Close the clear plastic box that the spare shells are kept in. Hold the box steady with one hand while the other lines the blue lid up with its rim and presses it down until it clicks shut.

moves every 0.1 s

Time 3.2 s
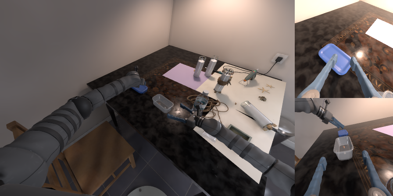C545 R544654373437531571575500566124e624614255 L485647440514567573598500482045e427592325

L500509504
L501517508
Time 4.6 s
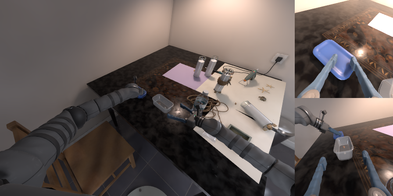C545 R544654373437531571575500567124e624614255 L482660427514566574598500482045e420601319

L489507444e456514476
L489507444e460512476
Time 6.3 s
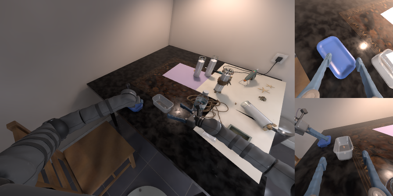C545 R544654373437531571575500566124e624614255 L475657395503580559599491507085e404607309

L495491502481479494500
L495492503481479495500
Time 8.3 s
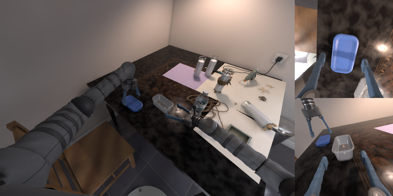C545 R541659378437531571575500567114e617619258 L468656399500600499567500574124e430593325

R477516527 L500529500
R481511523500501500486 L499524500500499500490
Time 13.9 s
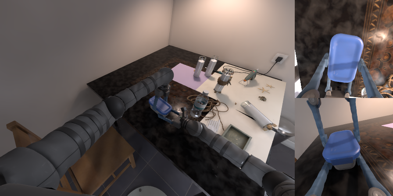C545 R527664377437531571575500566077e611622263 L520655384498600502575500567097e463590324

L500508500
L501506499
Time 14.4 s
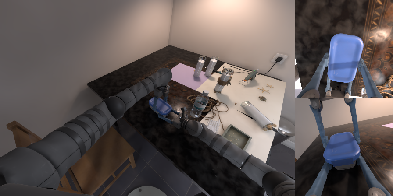C545 R527664377437531571575500566077e612622263 L521656384500600500575500566097e463590323

L500512499
L500514499
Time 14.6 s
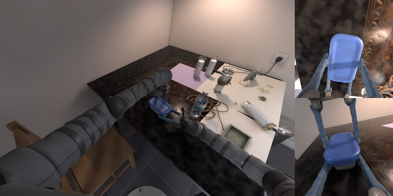C545 R527664377437531571575500566077e612622263 L521656384500600500575500566097e463590324

L500514499
L500515499
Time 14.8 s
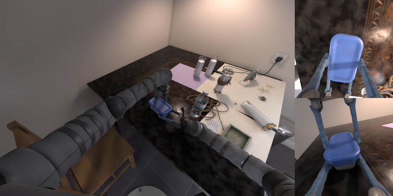C545 R527664378437531571575500566077e612622264 L521656385500600501575500566097e464590324

L500514499
L500509499
L500504499
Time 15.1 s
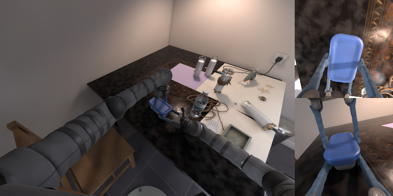C545 R527664378437531571575500566077e611622264 L521656385500600501575500566097e464590324

L500503499
hold
hold
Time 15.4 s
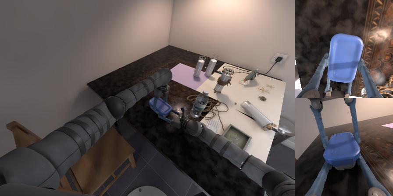C545 R527664377437531571575500566077e611622263 L521656384500600500575500566097e463590323

R500500500500500500540 L500503499500500500527
R500500500500500500540
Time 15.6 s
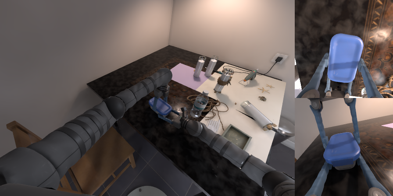C545 R527664377437531571575500566077e611622263 L521656384500600500575500566097e463590323

R500500500500500500540
R500500500500500500540
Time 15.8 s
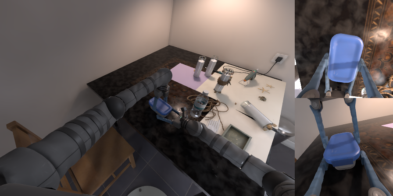C545 R527664377437531571575500566121e611622263 L521656384500600500575500566098e463590323

hold
hold
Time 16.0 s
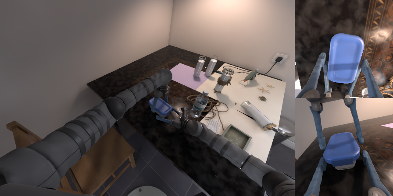C545 R527664377437531571575500566124e611622263 L520657384500600500575500566124e463591323

R501500498 L500499500
R506499493 L500493500
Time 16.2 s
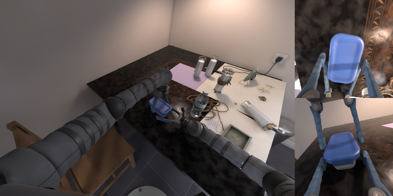C545 R527664377437531571575500566124e612622263 L520657384500600500575500566124e463591323

R512498486 L500484500
R520494476 L500472501
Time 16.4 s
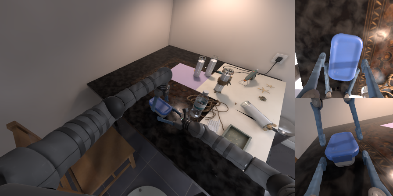C545 R530664374437531571575500566124e613621261 L521653384500600501575500566124e463590323

R526489469 L500465501
R529481466 L500460500
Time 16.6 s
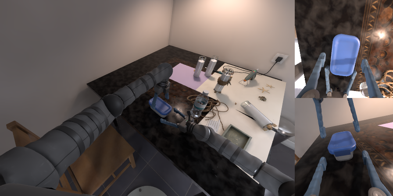C545 R535662368437531571575500566124e618619256 L520647384500600501575499566124e462588325

R527475468 L501460499
R521474475 L501465500
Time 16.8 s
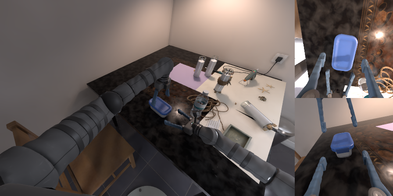C545 R540657362437531571575500566124e624616249 L521639384500600501575499566124e461586326

R515477481 L500473500
R508484489 L500483500
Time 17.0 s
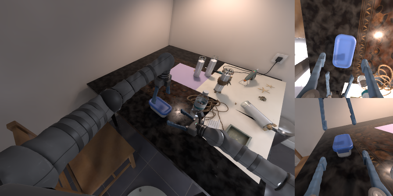C545 R543653359437531571575500566124e627614245 L521635384500600501575499566124e461583327

R503491494 L500491500
hold
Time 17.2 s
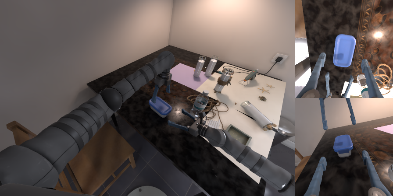C545 R543652359437531571575500566124e628613244 L521633384500600501575500566124e461582327

L500499500
hold
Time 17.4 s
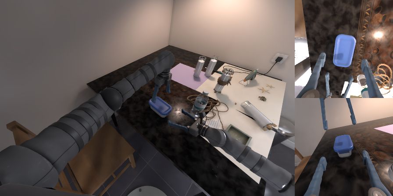C545 R543652358437531571575500566124e629613244 L521633384500600500575500566124e461582327

R500500500
hold
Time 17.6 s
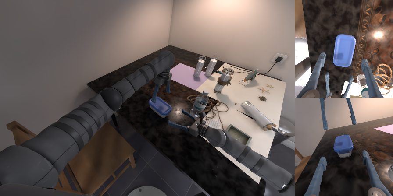C545 R543652358437531571575500566124e629613244 L521633384500600500575500566124e461582327

hold
hold
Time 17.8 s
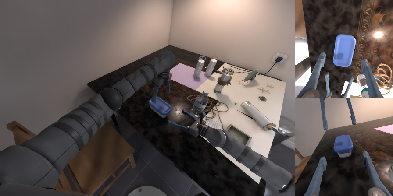C545 R543652358437531571575500566124e629613244 L521633384500600500575500566124e461582327

hold
hold
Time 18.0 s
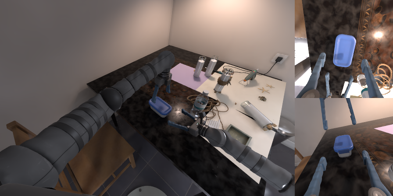C545 R543652358437531571575500566124e629613244 L521633384500600500575500566124e461582327

done
